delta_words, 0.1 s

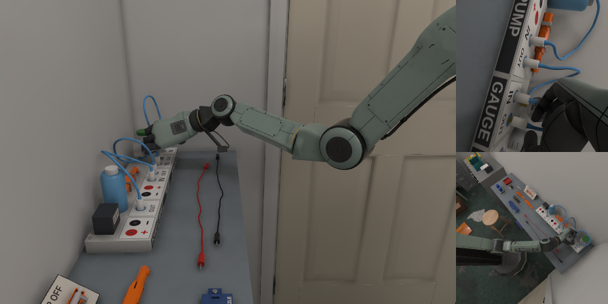R -221 396 1049, -55 48 69, -78 0 -62, 8, tips 22 37 128, 24 76 130, 8 53 89, -13 48 79. Base. Camera 467, 0 37 93, 100 0 0

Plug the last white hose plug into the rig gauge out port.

R right 0 tipaway 0 close 2t500502500i501497500m500500500r500500500 B500500500
